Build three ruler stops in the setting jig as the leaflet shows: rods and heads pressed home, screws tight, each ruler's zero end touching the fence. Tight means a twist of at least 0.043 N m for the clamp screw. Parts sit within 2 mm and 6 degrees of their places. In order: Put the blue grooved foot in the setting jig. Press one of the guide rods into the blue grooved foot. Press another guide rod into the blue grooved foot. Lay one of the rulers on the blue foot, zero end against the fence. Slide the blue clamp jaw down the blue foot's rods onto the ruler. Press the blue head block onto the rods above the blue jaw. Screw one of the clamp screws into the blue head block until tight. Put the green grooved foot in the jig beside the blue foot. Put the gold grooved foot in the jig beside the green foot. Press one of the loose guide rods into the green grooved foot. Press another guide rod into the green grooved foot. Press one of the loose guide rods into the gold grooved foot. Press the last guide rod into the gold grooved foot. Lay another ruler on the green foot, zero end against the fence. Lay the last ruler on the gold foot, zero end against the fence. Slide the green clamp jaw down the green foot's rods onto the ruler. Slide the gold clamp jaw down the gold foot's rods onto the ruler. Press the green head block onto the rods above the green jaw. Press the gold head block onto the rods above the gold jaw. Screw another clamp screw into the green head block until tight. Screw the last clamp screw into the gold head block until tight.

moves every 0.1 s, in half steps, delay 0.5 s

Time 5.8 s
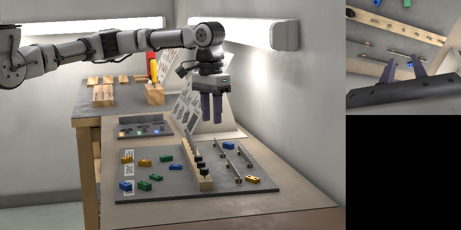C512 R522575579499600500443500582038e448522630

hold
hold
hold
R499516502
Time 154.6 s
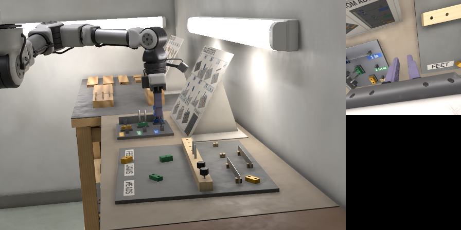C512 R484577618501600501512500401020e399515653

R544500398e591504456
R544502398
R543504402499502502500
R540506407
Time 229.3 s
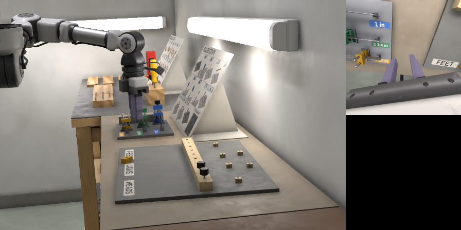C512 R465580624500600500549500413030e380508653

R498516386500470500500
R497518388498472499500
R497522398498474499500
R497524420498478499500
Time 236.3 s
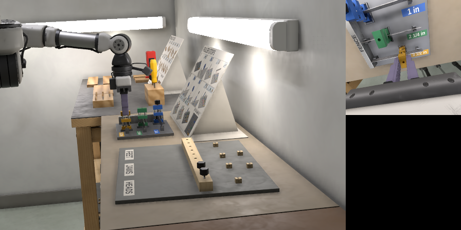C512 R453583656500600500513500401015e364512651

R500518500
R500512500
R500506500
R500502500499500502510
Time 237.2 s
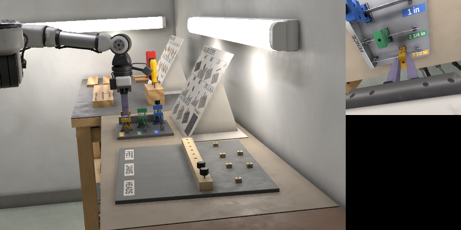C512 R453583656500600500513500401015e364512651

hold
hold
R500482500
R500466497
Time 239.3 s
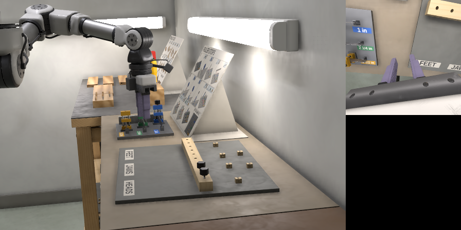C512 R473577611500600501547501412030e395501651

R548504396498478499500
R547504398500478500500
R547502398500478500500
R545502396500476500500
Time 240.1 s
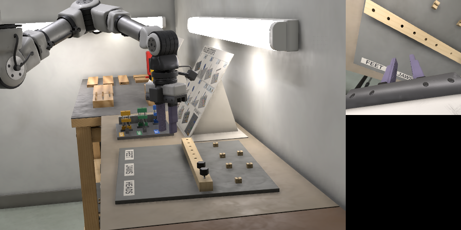C512 R492578568500600500572500431030e435499634

R543512407500480500500
R534516428498484499500
R523518452500488497500
R512514477
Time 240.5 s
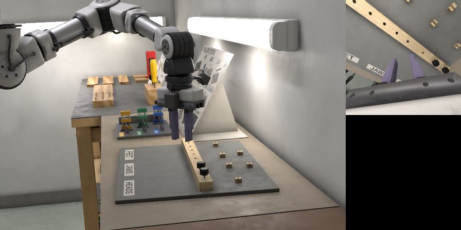C512 R501579547500600500582500443030e451499619

hold
hold
hold
hold
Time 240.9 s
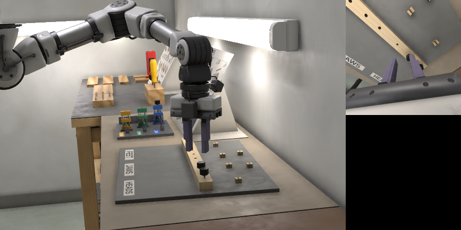C512 R509581529499600501589501455030e463503603

R497512500
R497524500
R497530500
R500524500500502500500
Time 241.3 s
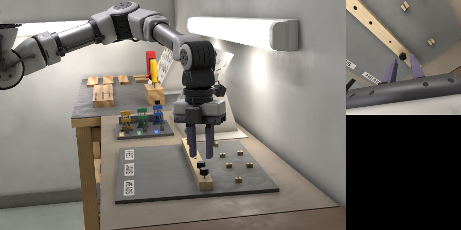C512 R511583526500600501591500458030e465504600

R500514500
R500506500
hold
R500500500500500500470
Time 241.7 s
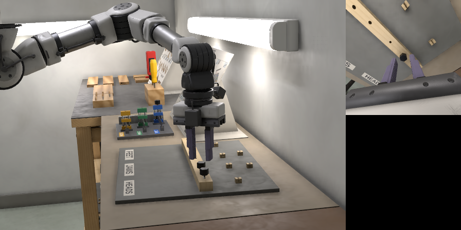C512 R510585526500600500591500458030e465505600

hold
hold
hold
hold
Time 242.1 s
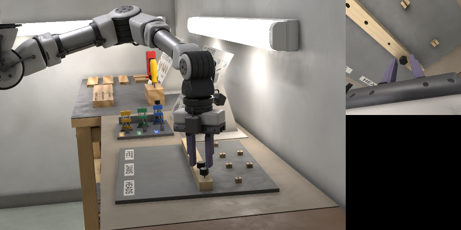C512 R510588526500600501590500457030e465507600

hold
hold
hold
R500478500
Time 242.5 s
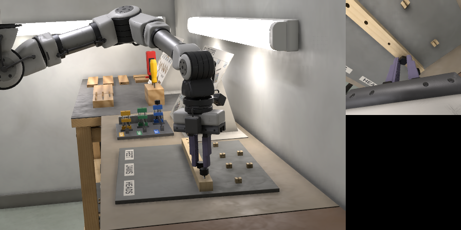C512 R510588526500600500590500457016e465507600

R500458500
R499452504500498500500
R496464515500494500500
R488476539500486500500
R478482566500476500500
R469486592499468502500e450494577
R463486605499464502500e440508590
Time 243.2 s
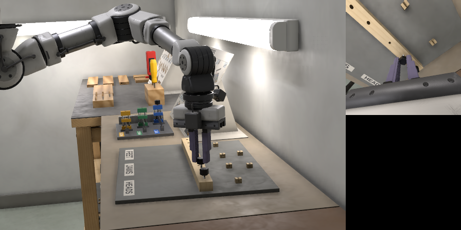C512 R510584526501600500590500457016e465505600

R463488612500462503500e430504590
R465488614502462501500e423488580
R462488614502460501500
R462490614500460500500e413498572
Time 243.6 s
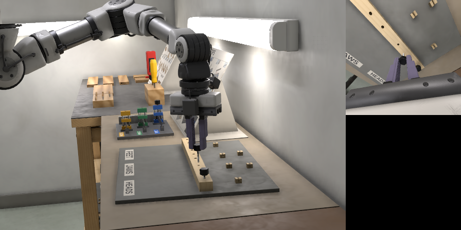C512 R508579533501600500594499466016e460500607

R462490614500460500500e414520571
R462490614500462500500
R463490612502462501500
R463490612500462503500
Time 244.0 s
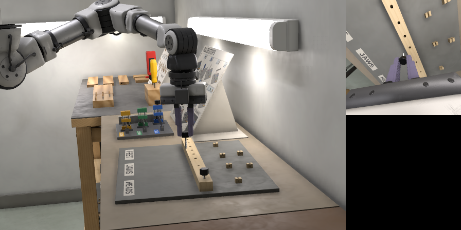C512 R501576555500600500600500491016e447500624

R463490612500460503500
R463490615500460500500
R462490614500462500500e410496523
R462490614500462500500e417500517
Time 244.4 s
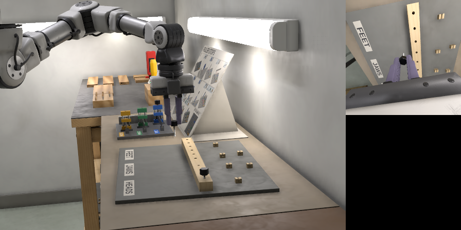C512 R494574578501600500598499519016e429501639

R462490614502460501500e423498512
R463490615502460501500
R465490614500462500500
R465490614500462500500
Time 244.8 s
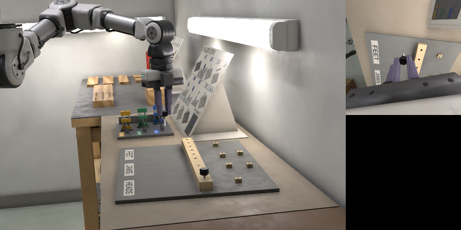C512 R487572601500600500589500545016e410498646

R462490614502460501500
R462492614502460501500
R464494611500462500500
R466500605500464500500
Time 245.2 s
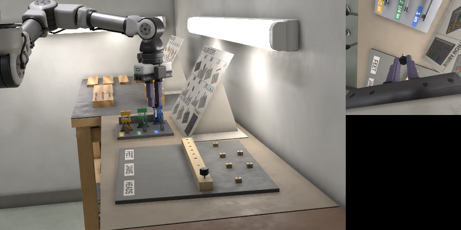C512 R479570624500600500574500567016e394498650

R472508584502472501500e480514503
R481512558502480501500
R491510528
R498504509500496500500
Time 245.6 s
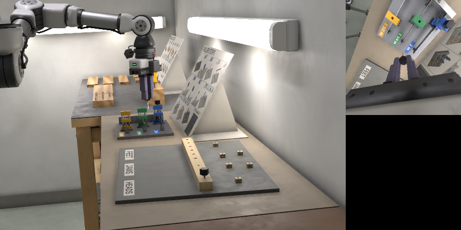C512 R472568647499600500553501585016e383497650

hold
hold
R500508500
R500514500499500502500
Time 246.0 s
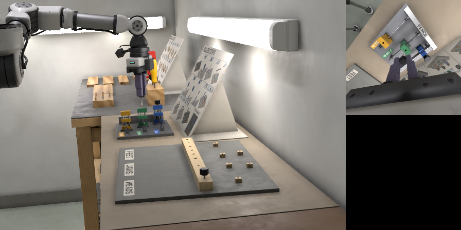C512 R467569665499600500534501594016e379500650

R500518500
R500514500
R500508500
hold
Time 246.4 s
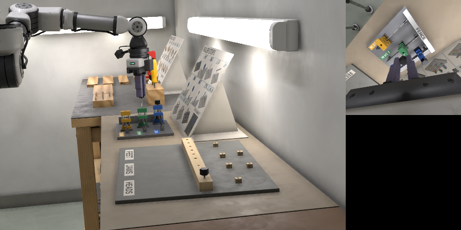C512 R466569666499600500533501594016e379500650

hold
R499510502498500499509
R499518502
R500522500
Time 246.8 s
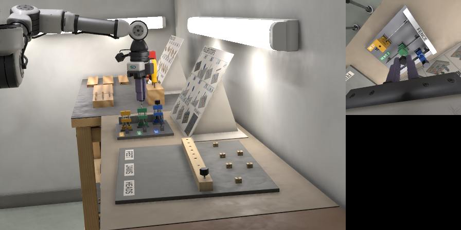C512 R466573666498600499533501594016e380501651

R501520498
R501512498502500501509
hold
R500504500500500500509
hold
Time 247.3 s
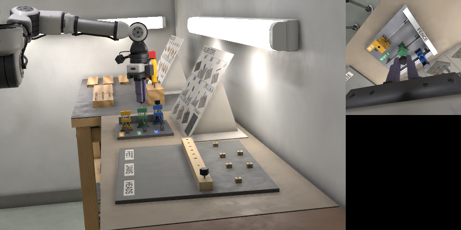C512 R466574666499600498533502594016e379503651

hold
R500500500500516500500
R500500500500536500500
R500500500498570499500
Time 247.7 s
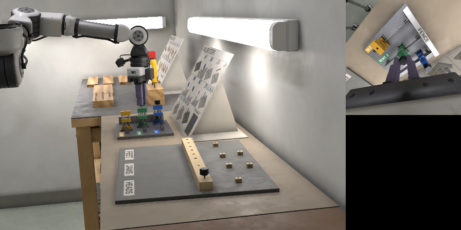C512 R466577666498600499533501595017e380503652

R500500500498598499500
R499500502498614499500
R500500500498616499500
R500500500500618497500
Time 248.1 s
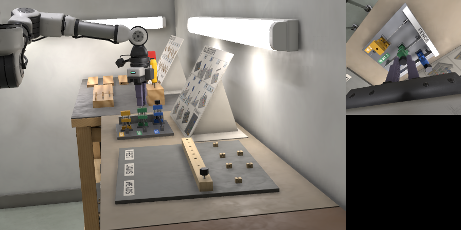C512 R466577666499600499536501593017e380504652

R500500500500618497500
R500500500500618497500
R500500500498616499500
R500500500498616499500e499524504
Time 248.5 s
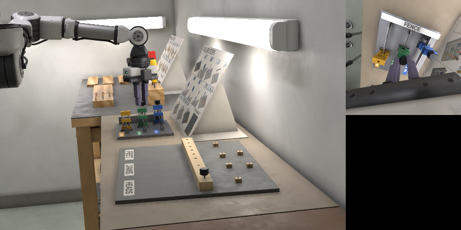C512 R466577666498600499583502556017e379507652

R500500500498618499500
R500500500500618497500
R500500500500618497500
R500500500500616497500
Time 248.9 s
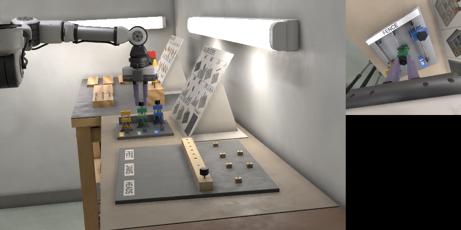C512 R466577666499600499598501478017e378511653

R500500500500618500500
R500500500500618500500
R500500500498618499500
R500500500498616499500
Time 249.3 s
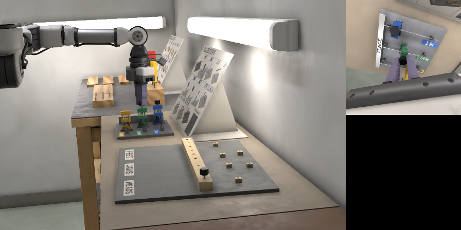C512 R466577666499600498551499414017e378515654

R500500500498616499500
R501500498498618499500
R500500500498618499500
R500498500500618497500
